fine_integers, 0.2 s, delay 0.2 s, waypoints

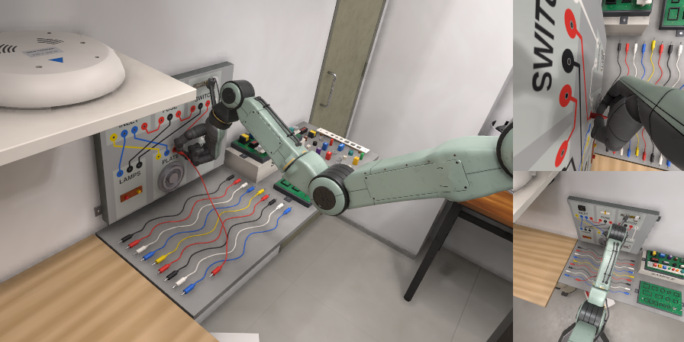R 665 495 177, 7 86 -50, 25 -50 -83, 0, tips 21 44 128, 24 68 132, 8 53 79, -14 50 71. Base. Camera -302 610 790, 78 -29 -55, -26 -96 13
66462,49491,17700,-20916,-2206,-2260,0,2090,4397,12844,2429,6792,13164,812,5266,7948,-1352,5001,7070,0,0,0

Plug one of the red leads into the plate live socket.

66265,46421,19509,-20861,-2321,-2295,879,2246,3577,12940,2331,7719,13041,812,5237,8529,-1353,4828,7904,83,0,-4
